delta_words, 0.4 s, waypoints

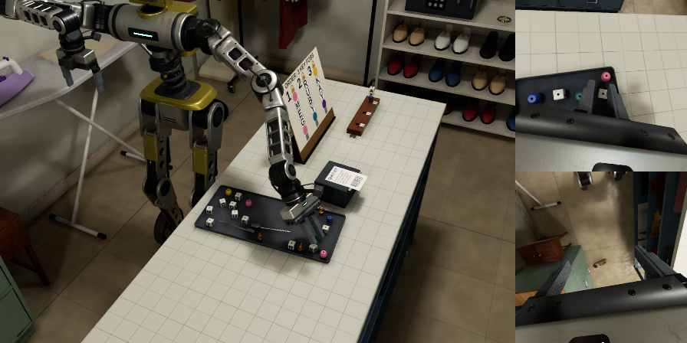R -573 781 1378, 0 100 0, 91 0 -41, 110. L 128 1059 967, 44 80 -41, -68 0 -73, 22. Base. Camera 1113, -2 64 77, 100 4 0

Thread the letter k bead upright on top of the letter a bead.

R right 0 L left 2 down 2 near 5 cw 1 B500500500
